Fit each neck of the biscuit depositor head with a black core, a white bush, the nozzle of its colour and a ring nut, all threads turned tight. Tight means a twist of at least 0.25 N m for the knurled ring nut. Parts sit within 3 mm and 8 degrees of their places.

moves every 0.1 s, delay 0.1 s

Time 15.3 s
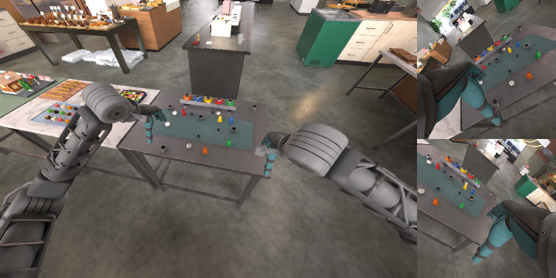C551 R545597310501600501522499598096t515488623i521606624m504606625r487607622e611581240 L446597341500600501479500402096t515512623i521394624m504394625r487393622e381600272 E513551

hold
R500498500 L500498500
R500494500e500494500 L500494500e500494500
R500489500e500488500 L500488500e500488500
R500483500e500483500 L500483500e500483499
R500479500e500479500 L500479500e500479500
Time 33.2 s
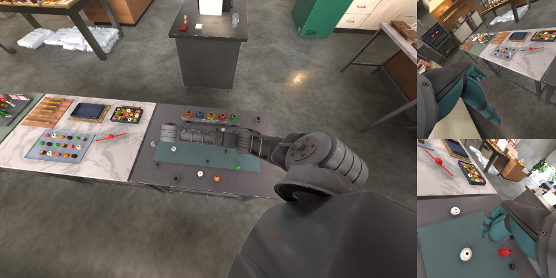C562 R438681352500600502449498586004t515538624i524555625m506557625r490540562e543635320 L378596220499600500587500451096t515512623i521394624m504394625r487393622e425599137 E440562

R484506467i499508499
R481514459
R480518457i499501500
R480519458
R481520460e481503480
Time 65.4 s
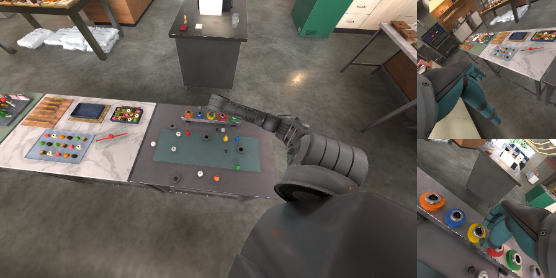C562 R504678397500600501494499600031t514524624i524570625m507569625r490540566e587623328 L378596220500600500587500451096t515512623i521394624m504394625r487393622e425599137 E440562

R505501492499466500500
R505501492499466500500e523463512
R505501493500466500500e518459515
R506501493500466500500
R505502493499469501500
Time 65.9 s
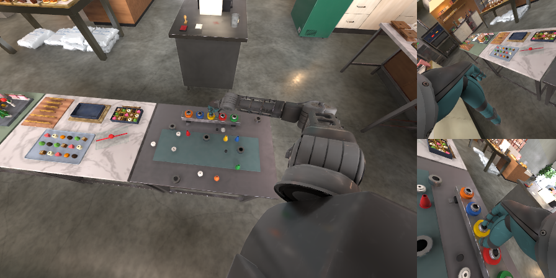C562 R506678392500600501435499576031t514524624i524570625m507569625r490540566e601605333 L378596220500600500587500451096t515512623i521394624m504394625r487393622e425599137 E440562

R504503494499472501500
R503505494500474500500
R503506495500476500500
R503506495500478500500
R503508493500475500500e504537485
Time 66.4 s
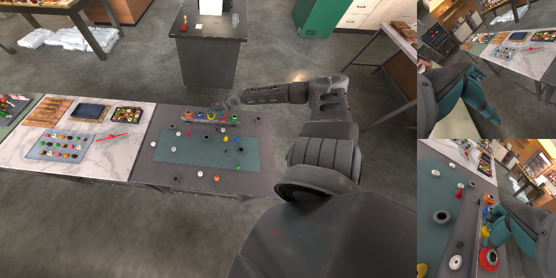C562 R509680389500600502406499534031t514524624i524570625m507569625r490540566e599587342 L378596220499600500587500451096t515512623i521394624m504394625r488393622e425599137 E440562

R503510490499470500500e499545483
R503512489499466500500
R503512490500465500500
R503512491500465500500
R504512491500465500500
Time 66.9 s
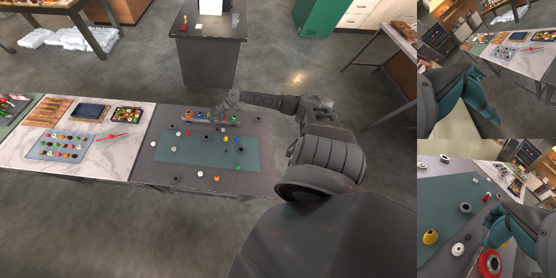C562 R511686385500600501402500479031t514524624i524570625m507569625r490540566e596605337 L378596220499600500587500451096t515512623i521394624m504394625r487393622e425599137 E440562

R504515492501467500500
R503520492501471500500
R502523493500479500500
R501522497500489499500
R501518499
